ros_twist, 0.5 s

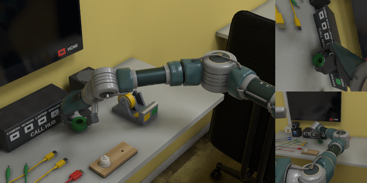R 758 -126 28, 14 -35 -93, 93 38 0, 44, tips 15 16 124, 25 74 125, 6 74 125, -10 40 62, -21 40 56. Base. Camera 123 648 773, 40 -74 -54, -88 -48 0

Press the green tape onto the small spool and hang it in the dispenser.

twist: {linear: {x: -0.116, y: 0.069, z: 0.094}, angular: {x: -0.01, y: -0.01, z: -0.14}}
gripper: {position: 0.029}
thumb: {thumb_x: -0.002, thumb_y: -0.015, thumb_z: 0.009}
index: {index_x: 0.000, index_y: 0.011, index_z: 0.005}
middle: {middle_x: 0.001, middle_y: 0.009, middle_z: 0.003}
ring: {ring_x: 0.000, ring_y: 0.002, ring_z: -0.008}
little: {little_x: 0.000, little_y: 0.002, little_z: -0.007}
cmd_vel: {linear: {x: 0.000, y: 0.000}, angular: {z: 0.000}}
